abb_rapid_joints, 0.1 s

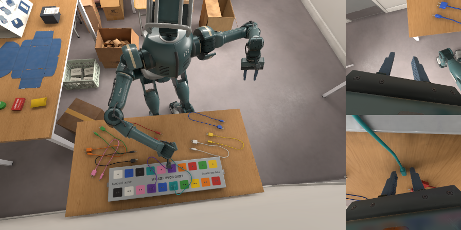R joints 84 34 -100 77 -77 85 42, 479 -179 24, -29 9 -95, -2 -100 -8, 32. L joints 119 98 -88 136 -89 103 0, 315 398 256, 35 13 -93, -53 -79 -31, 42. Torso joints 304. Base. Camera 697 -267 1045, -37 18 -91, 36 93 4
T_ROB_R: MoveAbsJ [83.6,33.8,-99.7,77.1,-76.9,84.9,42.0], vmax, fine, tool0;
T_ROB_R: g_MoveTo 31.8;
T_ROB_L: MoveAbsJ [119.5,97.9,-87.7,135.6,-88.7,103.1,0.3], vmax, fine, tool0;
T_ROB_L: g_MoveTo 42.3;
Set_torso [304.1];
Set_base [0.0,0.0,0.0];

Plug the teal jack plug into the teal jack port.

T_ROB_R: g_MoveTo 0.0;
